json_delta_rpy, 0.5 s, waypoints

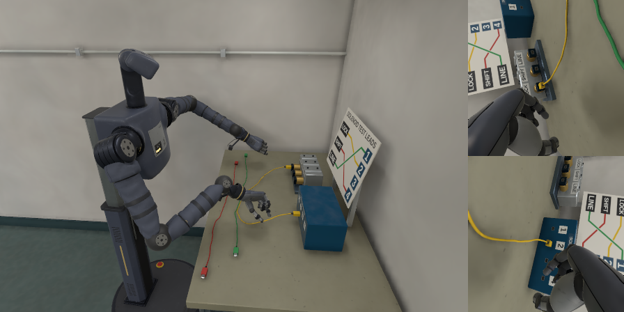R 572 -64 99, 61 -45 -65, 57 82 -4, 20, tips 15 22 124, 15 71 125, 7 44 74, -10 40 66, -22 39 59. L 529 538 97, 54 56 -63, -68 73 6, 20, tips 15 -22 124, 15 -72 125, 7 -43 74, -10 -41 66, -22 -39 59. Base. Camera 593 -986 856, -14 88 -46, 99 16 0

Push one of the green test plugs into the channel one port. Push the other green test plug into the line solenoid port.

{"right": {"position": {"x": -75.1, "y": -70.4, "z": -12.6}, "rotation": {"roll": 2.2, "pitch": 0.0, "yaw": -31.8}, "thumb": {"thumb_x": -0.2, "thumb_y": 0.1, "thumb_z": 0.0}, "index": {"index_x": 0.0, "index_y": 0.4, "index_z": 0.4}, "middle": {"middle_x": 0.0, "middle_y": 0.4, "middle_z": -0.6}, "ring": {"ring_x": 0.0, "ring_y": 0.0, "ring_z": -0.4}, "little": {"little_x": 0.8, "little_y": -0.6, "little_z": 0.2}}, "left": {"position": {"x": -84.4, "y": 65.4, "z": -11.9}, "rotation": {"roll": -1.5, "pitch": -1.8, "yaw": 32.4}, "thumb": {"thumb_x": 0.3, "thumb_y": 0.3, "thumb_z": 0.2}, "index": {"index_x": -0.2, "index_y": -0.3, "index_z": -0.2}, "middle": {"middle_x": 0.0, "middle_y": -0.1, "middle_z": -0.4}, "ring": {"ring_x": 0.0, "ring_y": 0.0, "ring_z": -0.4}, "little": {"little_x": 0.8, "little_y": 0.5, "little_z": 0.2}}, "base": {"forward": 0.1, "left": 0.0, "turn_left": 0.0}}
